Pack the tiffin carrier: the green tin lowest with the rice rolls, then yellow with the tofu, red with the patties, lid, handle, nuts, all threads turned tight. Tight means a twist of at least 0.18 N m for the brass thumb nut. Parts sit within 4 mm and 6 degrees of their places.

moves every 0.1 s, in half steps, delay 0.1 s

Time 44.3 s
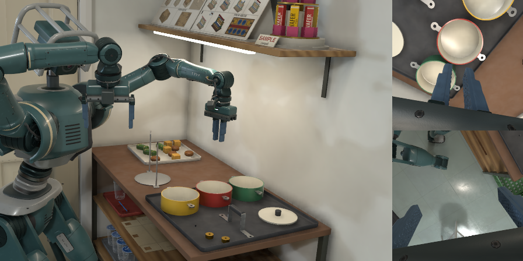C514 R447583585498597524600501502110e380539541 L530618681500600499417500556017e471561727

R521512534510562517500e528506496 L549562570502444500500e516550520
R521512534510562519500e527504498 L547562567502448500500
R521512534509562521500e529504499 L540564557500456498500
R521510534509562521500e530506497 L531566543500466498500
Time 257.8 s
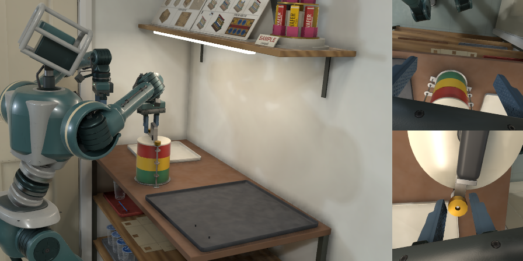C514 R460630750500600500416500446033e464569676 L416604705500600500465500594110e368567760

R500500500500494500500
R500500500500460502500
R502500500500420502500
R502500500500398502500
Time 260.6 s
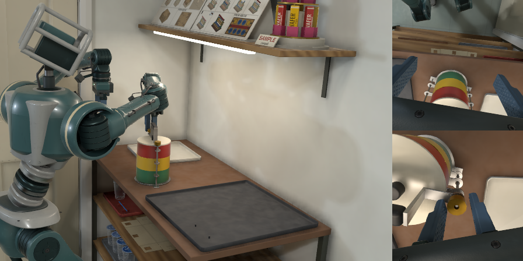C514 R460630750500600500423500564033e469580676 L416604705500600500465500594110e368567760

R500500500500398500500
R500500498500432500500
R500500498498474500500
hold
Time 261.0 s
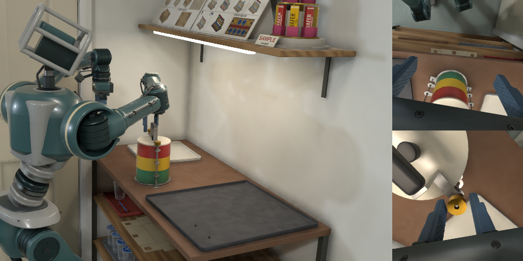C514 R460630750500600500402500519033e470581676 L416604705500600500465500594110e368567760

hold
R502500500
R502500500500500500467
hold
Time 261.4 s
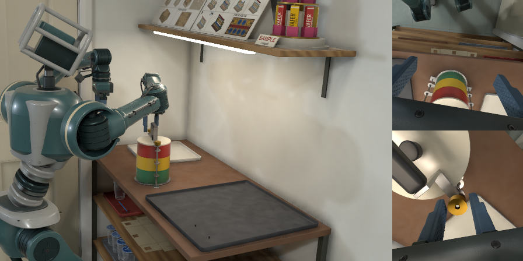C514 R461630750500600500402500519029e470581676 L416604705500600500465500594110e368567760

hold
R502500500
R502500500500508500500
R502500500502548500500e500490500
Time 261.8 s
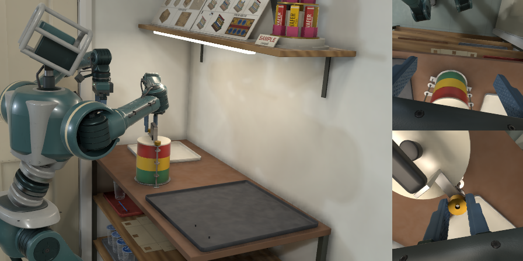C514 R460630750500600500402500521024e469581676 L416604705500600500465500594110e368567760

R502500500502588499500
R502500500502608499500
R502500500502612499500
R502500500500616498500
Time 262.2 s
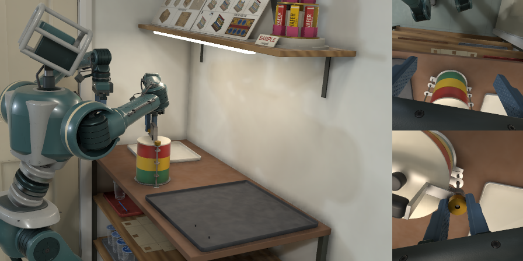C514 R460630750500600500441500581024e469579676 L416604705500600500465500594110e368567760

R502500500500614498500
R502500500502612499500
R502500500502612499500
R502500500502614499500
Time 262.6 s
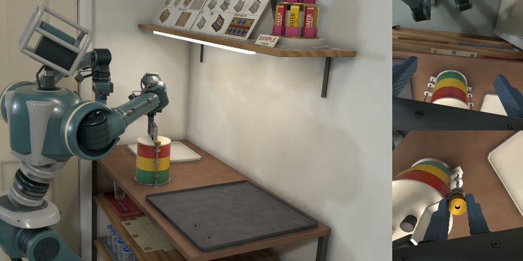C514 R461630750500600500521500598024e469578676 L416604705500600500465500594110e368567760

R500500500502612499500
R500502500502614499500
R500502502502610499500e496490501
R501502502500582498500
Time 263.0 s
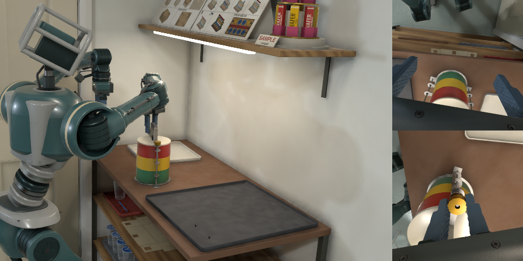C514 R460630750499600500586501551024e469577676 L416604705500600500465500594110e368567760

R501502502500554498500
R501502502500540498500
R502502500501536496500
R501502502501538496500
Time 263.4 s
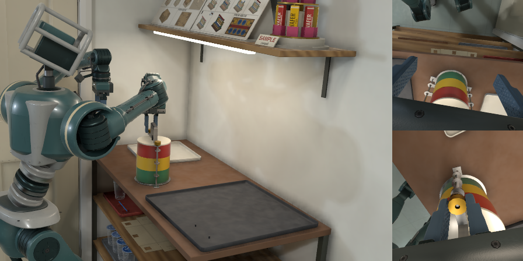C514 R460630750499600500598501519024e468576676 L416604705500600500465500594110e368567760

R501502502500542498500
R501502502500568498500
R502502500501596496500
R502502500501610496500
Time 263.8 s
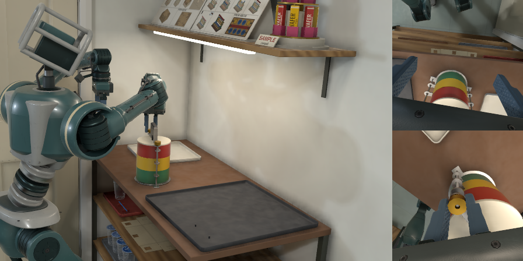C514 R460630750499600500595501469024e468575676 L416604705500600500465500594110e368567760

R502502500501612496500e492484500
R502502500501614496500
R504502501501614496500
R504502501501614496500
